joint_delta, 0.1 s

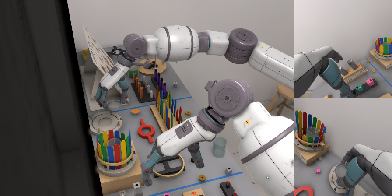R joints -31 123 68 57 113 -60 -17, 919 -590 154, -1 2 -100, 97 23 0, 53, tips 22 20 153, 30 94 154, 6 93 154. L joints 139 16 -67 78 63 -100 55, 858 -54 331, 0 0 -100, -100 0 0, 119, tips 22 14 152, 30 -130 154, 6 -130 154. Torso joints 273. Base. Camera 1068 451 975, -21 -77 -61, -96 27 -1

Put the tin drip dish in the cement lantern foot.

R426556540353552493385485t501510499i500494499m500497499 L499500500500500500500500 T501 B500500500
